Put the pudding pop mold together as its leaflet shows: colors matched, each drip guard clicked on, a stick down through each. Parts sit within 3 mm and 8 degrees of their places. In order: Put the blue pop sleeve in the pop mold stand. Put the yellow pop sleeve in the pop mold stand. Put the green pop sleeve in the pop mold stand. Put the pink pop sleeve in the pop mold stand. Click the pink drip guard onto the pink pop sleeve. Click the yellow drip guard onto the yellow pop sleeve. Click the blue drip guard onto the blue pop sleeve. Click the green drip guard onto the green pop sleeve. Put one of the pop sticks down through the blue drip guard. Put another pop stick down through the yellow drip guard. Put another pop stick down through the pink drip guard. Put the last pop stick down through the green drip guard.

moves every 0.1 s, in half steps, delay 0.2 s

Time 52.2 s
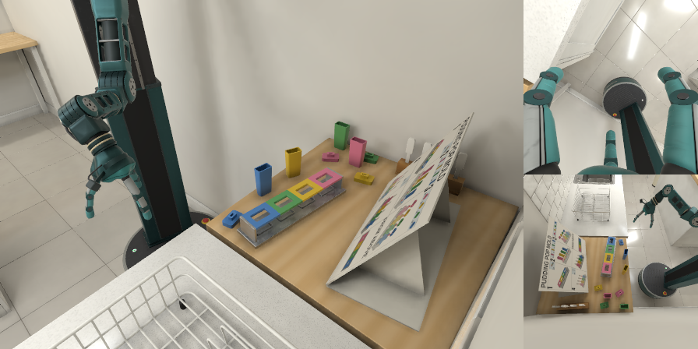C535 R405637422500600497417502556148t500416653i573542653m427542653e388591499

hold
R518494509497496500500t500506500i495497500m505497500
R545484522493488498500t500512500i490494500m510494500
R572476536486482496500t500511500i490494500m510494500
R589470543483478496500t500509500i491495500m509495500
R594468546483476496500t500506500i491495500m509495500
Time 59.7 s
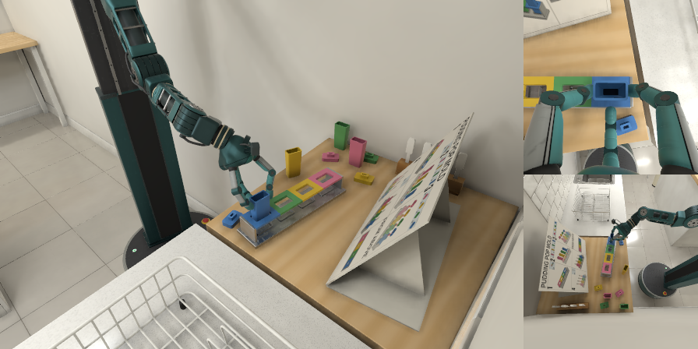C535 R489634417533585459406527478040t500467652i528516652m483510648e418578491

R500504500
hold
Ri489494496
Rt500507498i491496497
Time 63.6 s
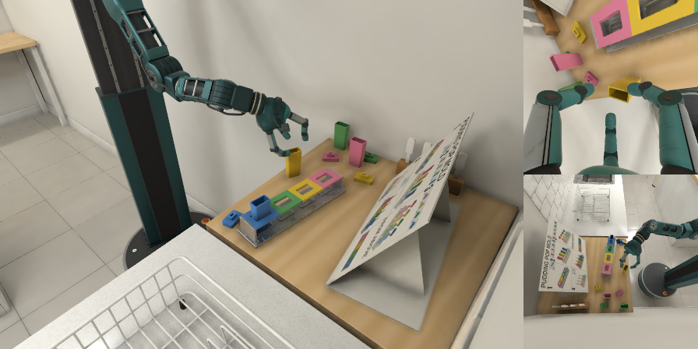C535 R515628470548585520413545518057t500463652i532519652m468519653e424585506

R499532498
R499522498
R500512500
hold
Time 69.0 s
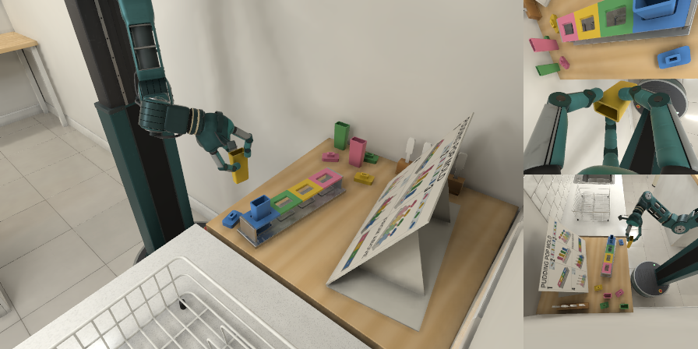C535 R488620444541585533411546493030t500478651i519511651m477513652e430594484

B549504572
B545503565
B540502556
B532502546
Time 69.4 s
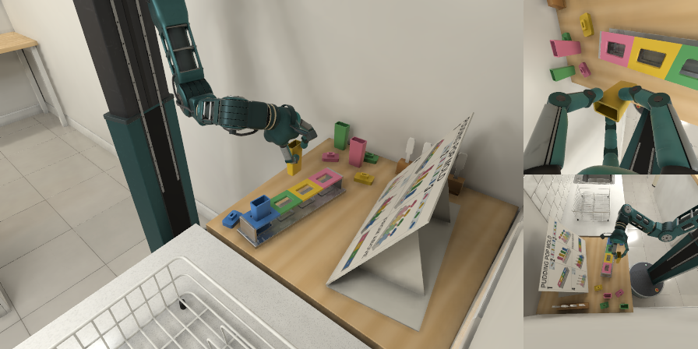C535 R524620454533585542415546474030t500478651i519511651m477513652e457593480

B524501536
B516501523
R492496500 B507501510
R492496498
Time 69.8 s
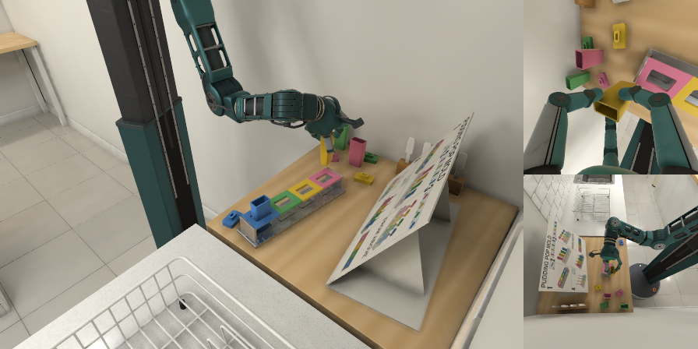C535 R543620463527585545419545464030t500478651i519511651m477513652e471593481

hold
hold
hold
hold
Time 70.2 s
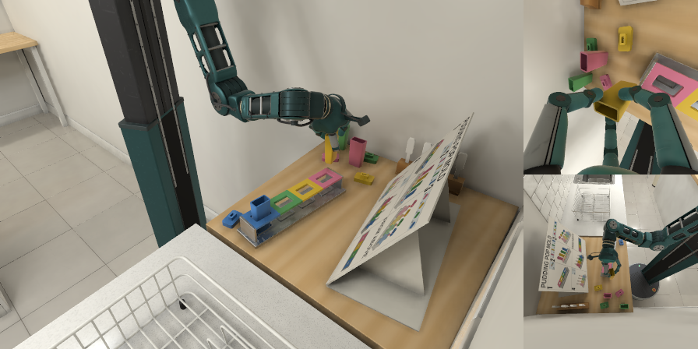C535 R543620464527585545419546463030t500478651i519511651m477513652e472593480

hold
hold
hold
B500500500 E499500
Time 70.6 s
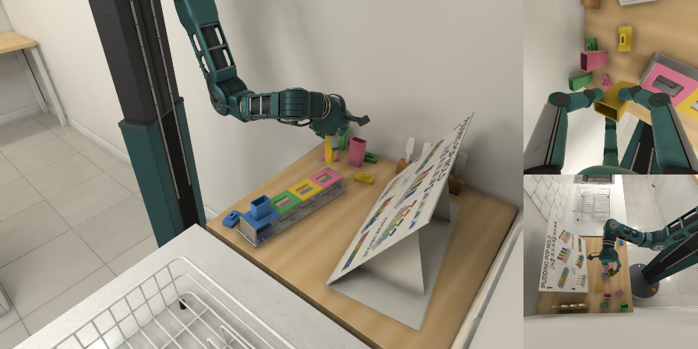C535 R543620464527585545419546463030t500478651i519511651m477513652e472593481

E484500
E455500
E422500
E396500
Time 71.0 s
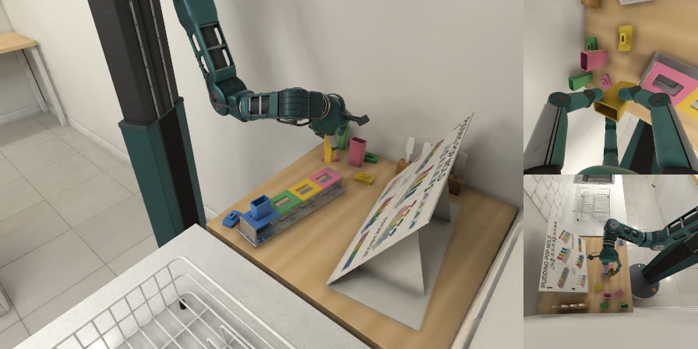C535 R543620464527585546419546463030t500478651i519511651m477513652e472593481

E388500
E401500
E432500
hold
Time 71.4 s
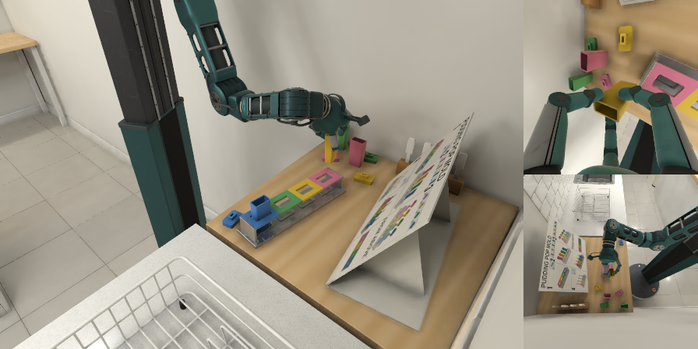C535 R543620464527585546419546463030t500478651i519511651m477513652e472593481

hold
hold
hold
hold
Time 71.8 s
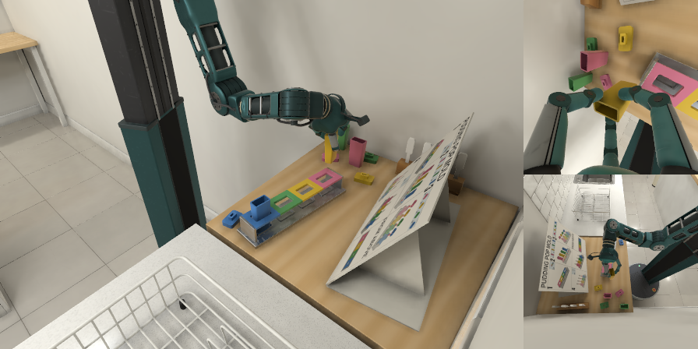C535 R543620464527585546419546463030t500478651i519511651m477513652e472593481

hold
R481490476500508500500
R461482449500518500500
R443476427500526500500
R436480420500528500500
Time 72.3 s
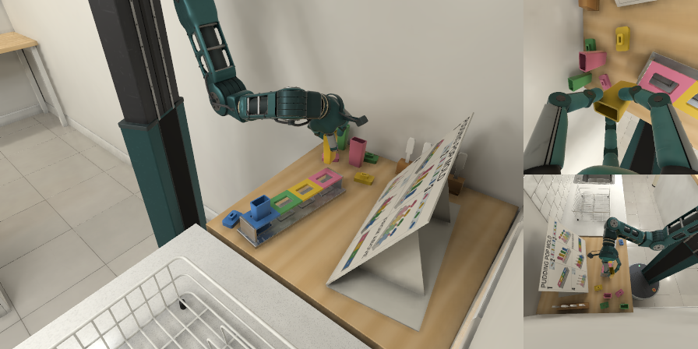C535 R540618459530585544417546468030t500478651i519511651m477513652e469594480

R438498419500528500500
R443518427500526500500
R456524443500522500500
R470518460498516501500
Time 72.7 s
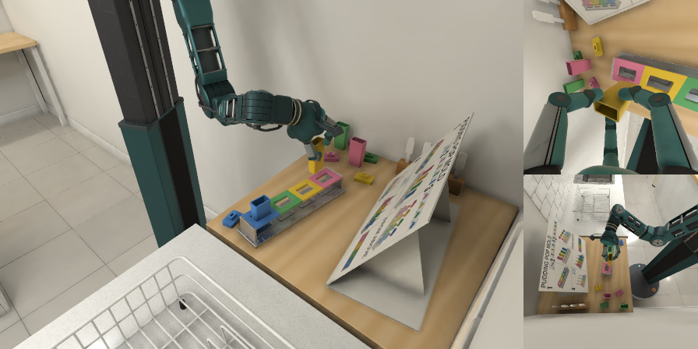C535 R527617443538584537413546485030t500478651i519511651m477513652e463594477

R484510480
hold
hold
hold
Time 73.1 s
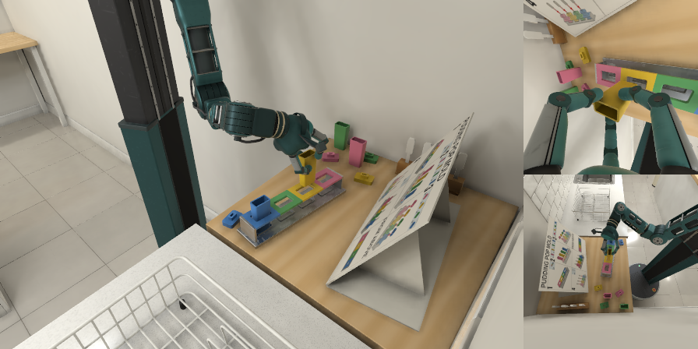C535 R523620438541585534412546491030t500478651i519511651m477513652e460594476

hold
R497510488502502503500
R493522478505504504500
R493532483
R497536495501500502500
R498538501
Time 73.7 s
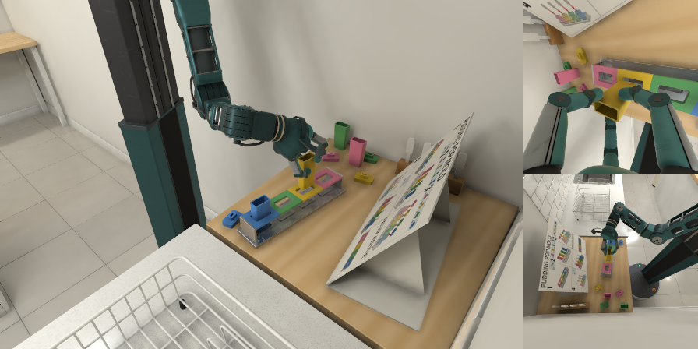C535 R522623435540585535411545493030t500478651i519511651m477513652e461593474

R500536500
R500534500
R500528500
R500522500
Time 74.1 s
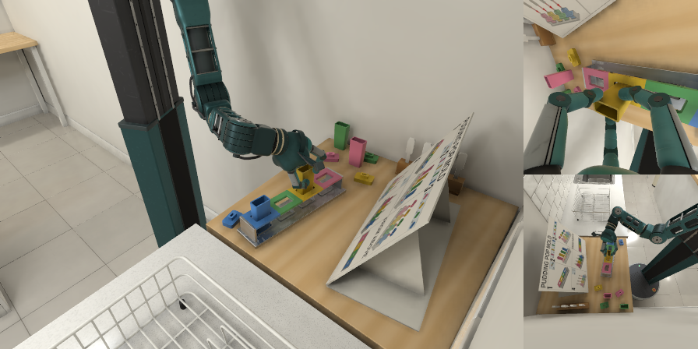C535 R522630435539585536411544493030t500478651i519511651m477513652e460594475

R500516500
R500508500
hold
hold
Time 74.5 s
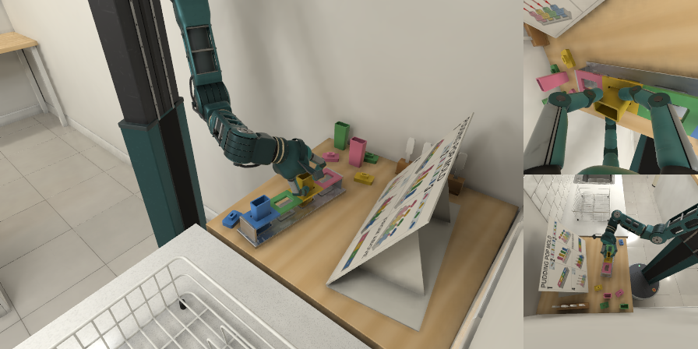C535 R522635435539585536411544493030t500478651i519511651m477513652e460594475

Rt500503499i495497498m509495496
Rt500498500i501501500m503498498
Rt500491501i507504501m496502500
Rt500490502i509505502m494503501
Rt500490502i510505502m494503501
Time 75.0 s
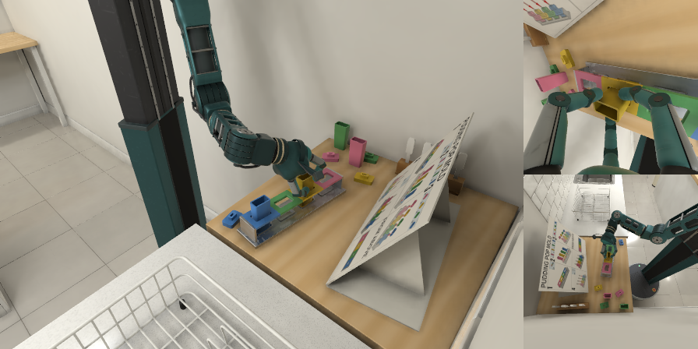C535 R522635435539585535411544493034t500475651i521512651m476514652e460594475

Rt500496501i505503501
Rt500499500m499501500
hold
R500486500
R500460500
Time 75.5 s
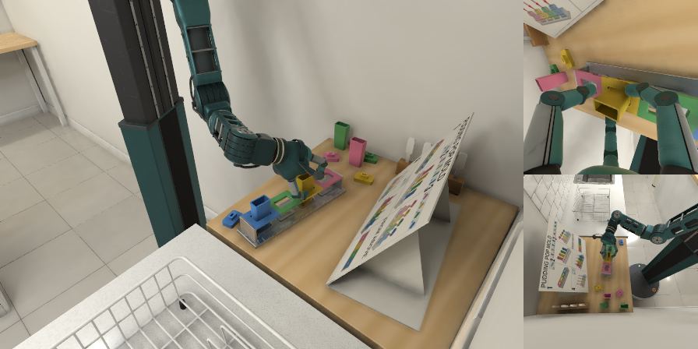C535 R522635435539585535411544493050t500466653i529517653m471517653e460594475

R504438509498494497500t500495500i504502500m495503500
R511432527490482492500t500491500i508505500m492505500
R522446553484468487500
R534472578479456483500t500495500
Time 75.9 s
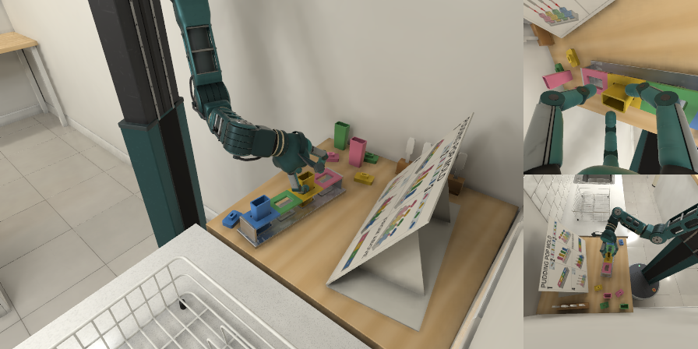C535 R522626436539585535411545489055t500464653i531518653m469518653e461594475

R541492596477448480500
R543498602475446478500
R543498602475448478500
R541500600475448478500
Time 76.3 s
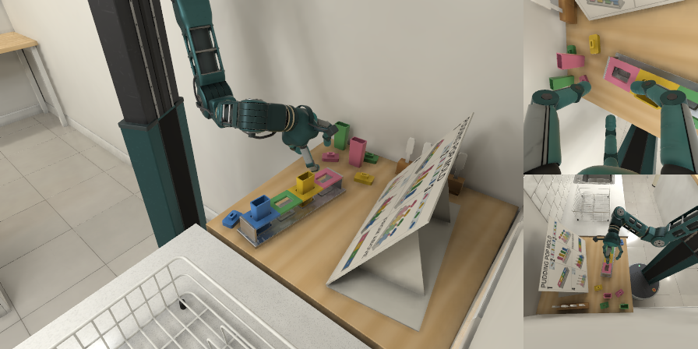C535 R528621449539586534423550460068t500457653i537521653m463521653e463595480

R540502598475448478500
R541506600475446478500
R541510600477446480500
R541516600477448480500
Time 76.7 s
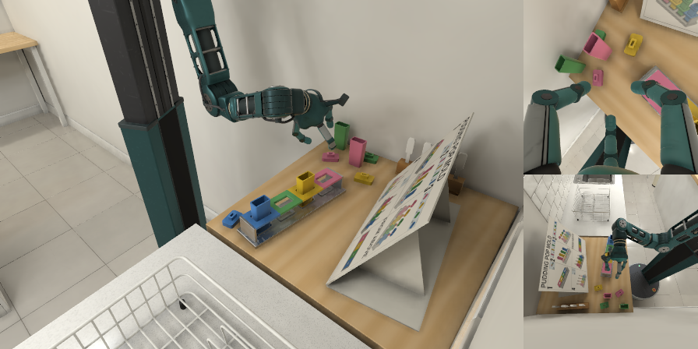C535 R538621473540586532457548424069t500457653i537522653m463521653e466598489

R541516596475450478500
R537518591477452480500
R531514578479458483500
R524512561484466487500
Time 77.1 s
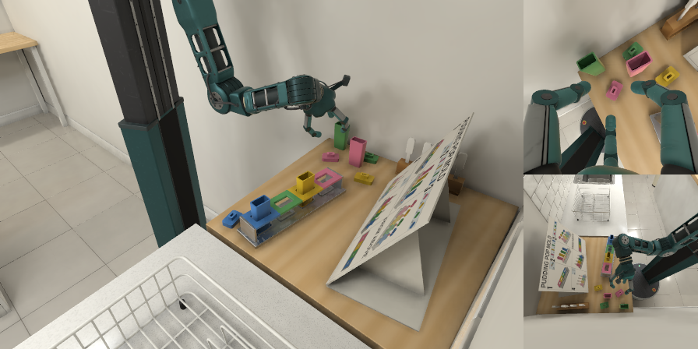C535 R546624493541586531495536407069t500457653i537522653m463521653e470598495

R517508539492478491500
R508504519497490495500
hold
hold
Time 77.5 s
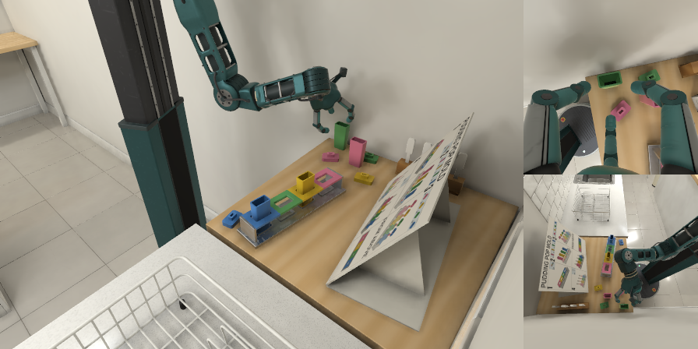C535 R551626504541586531518526405069t500457653i537522653m463521653e473597497

hold
hold
R513520508501498502500
R525540515501496502500
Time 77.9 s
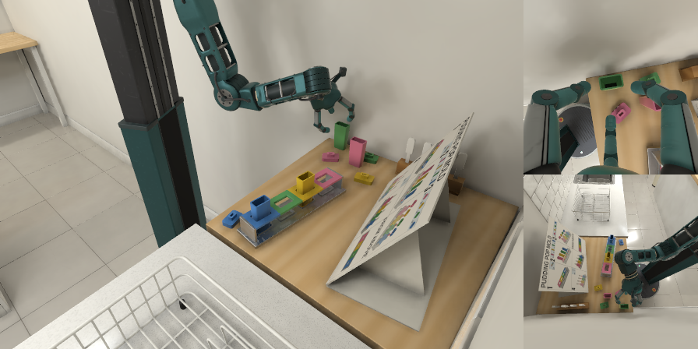C535 R551626504541586531518526405069t500457653i537522653m463521653e473597497

R521548513500496500500
R509546503
R500538500
R498526501500500500500
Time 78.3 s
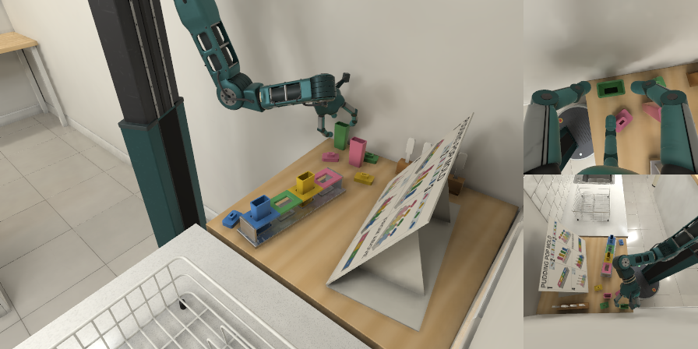C535 R555634506540586532520526406069t500457653i537522653m463521653e475597497

R498514501
hold
hold
Rt500503500i497498500m503498500
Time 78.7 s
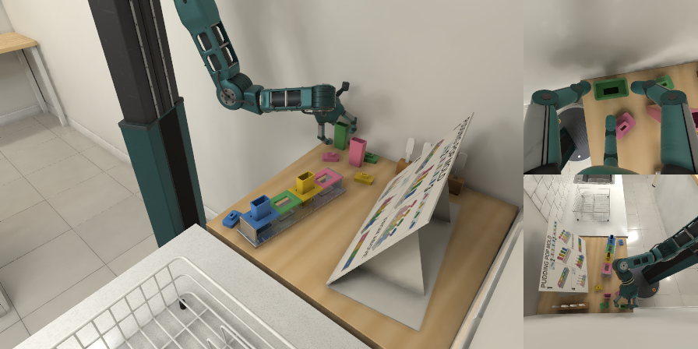C535 R554639507540586532520526406069t500457653i537522653m463521653e474597497

Rt500509500i492496500m508495500
Rt500503500i498499500m502499500
Rt500505499i494496498m507496498
Rt500503500i498499500m503498500
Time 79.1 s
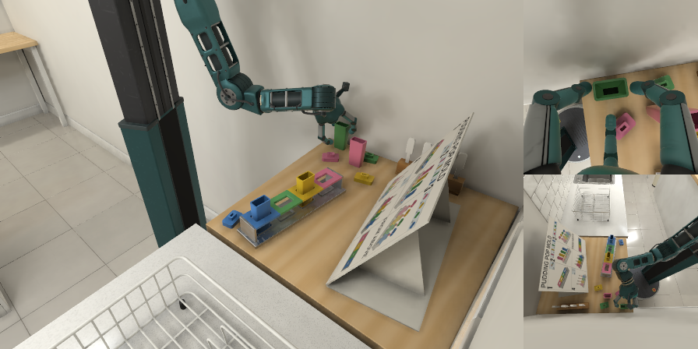C535 R555639507540586532520526406059t500463653i533519653m467519653e474597497

Rt500505500i496498500m504497500
Rt500504500i497498500m503498500
Rt500501500i499499500m501499500
Rt500504498i494497498m505497498
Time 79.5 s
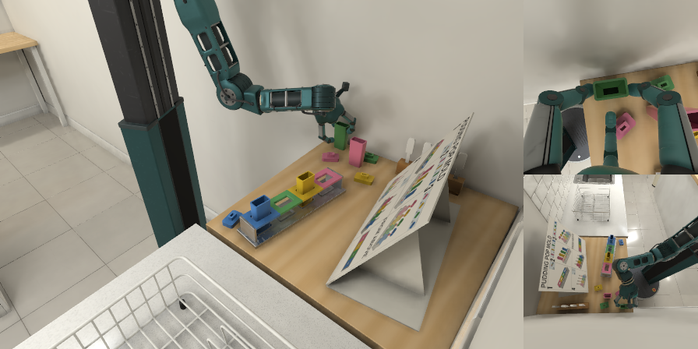C535 R555639507540586532520526406052t500466653i531518652m471516652e474597497

Rt500507498i490494497m508495497
Rt500509497i489494496m509495496
Rt500509498i489494497m507496498
Rt500510498i489494497
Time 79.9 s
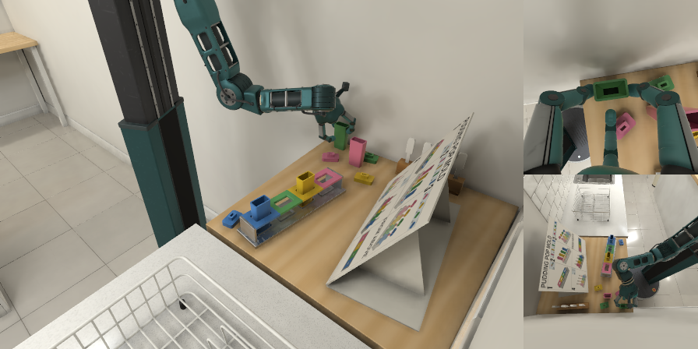C535 R555639507540586532520526406044t500467652i529517652m479512650e474597497

hold
hold
R494468492500508500500
R488436482500520500500t500508497i490495497m499501500
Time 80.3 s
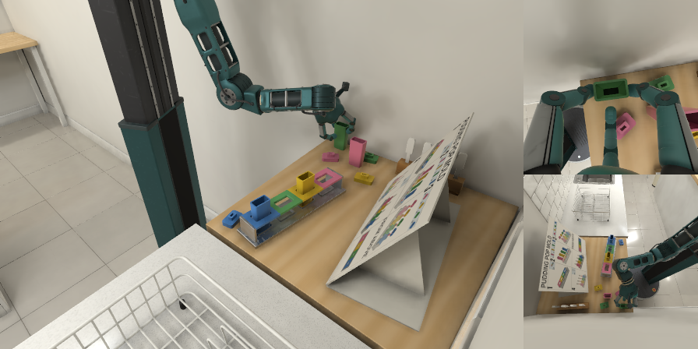C535 R555639507540586532520526406040t500468653i529517652m483510649e474597497

R475418464500532500500t500506498i491495498m498501501
R461416447500540500500i492496498m497502501
R453418435500544500500m498501501
R453422431500544500500t500507498i491495497
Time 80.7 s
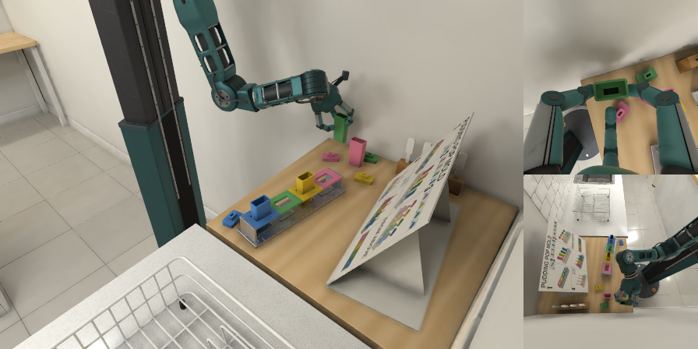C535 R551626501545586525505526404042t500467652i529517652m482511649e470598498

R453430428500544500500i490494497m501499500
R450438423500546500500t500508498
R444456417500546500500
R442474411498546501500
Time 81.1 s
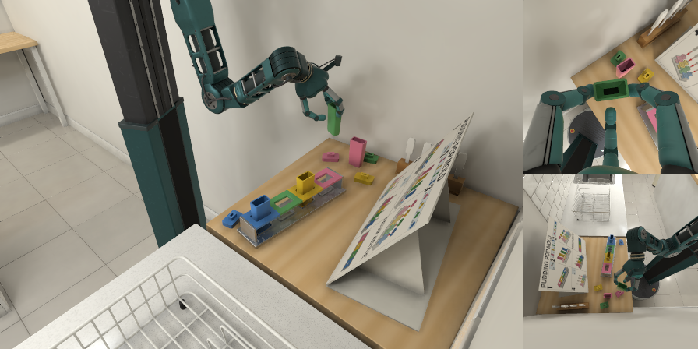C535 R540609484551586508470526408042t500467652i529517652m481511650e462600498

R439488406498546501500
R438496405500546500500t500506498i492496497m499501500
R438500405500546500500i493496498m498501501
R439502403498546501500
